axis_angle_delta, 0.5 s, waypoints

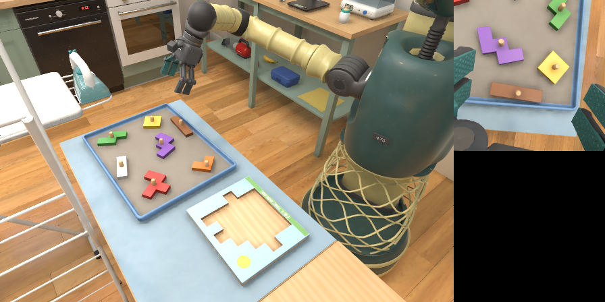R 627 -592 204, 43 -21 -88, -33 -94 7, 112. Base. Camera 1201 143 732, -56 -49 -67, -66 75 0

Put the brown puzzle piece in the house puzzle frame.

position: -1.1 -0.4 -0.4; rotation: 0.55 -0.24 0.80 5.9; gripper: 11.2
base: 0.0 0.0 0.0
